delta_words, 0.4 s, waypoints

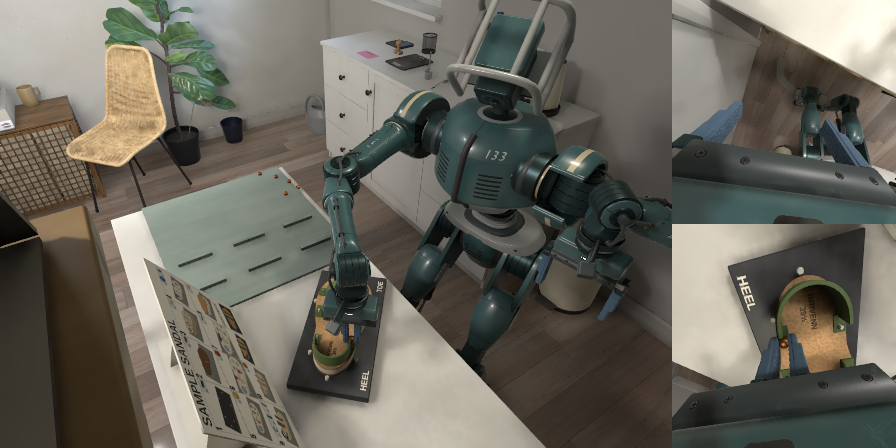R 18 800 584, 0 100 -1, -98 0 19, 13. L 429 624 545, 0 100 0, -66 0 75, 110. Base. Camera 876, -1 63 77, 100 2 0

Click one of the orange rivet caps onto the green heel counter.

R down 7 close 7 B500500500
